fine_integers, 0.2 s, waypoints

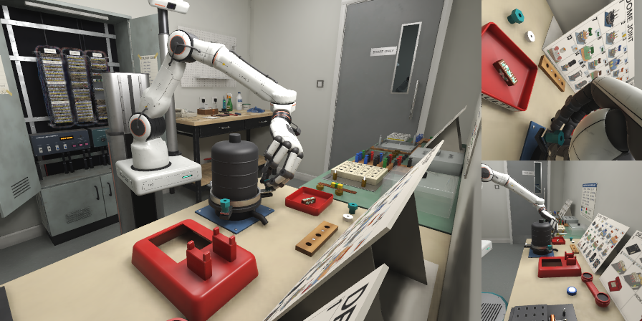R 633 153 88, -14 -55 -82, 97 -23 -1, 18, tips 21 47 176, 34 86 178, 9 85 177, -14 57 89, -30 56 81. Base. Camera 1123 -361 361, -74 61 -29, 63 77 1
63328,15258,8837,21147,16710,-6675,1769,2086,4673,17584,3379,8630,17783,932,8514,17731,-1358,5676,8937,-2973,5590,8050,0,0,0

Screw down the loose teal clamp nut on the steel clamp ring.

63481,15340,8938,24236,13050,-7746,297,2315,6008,17207,3219,7841,17613,903,7981,17508,-1358,5676,8537,-2882,5667,7735,-2,-2,2
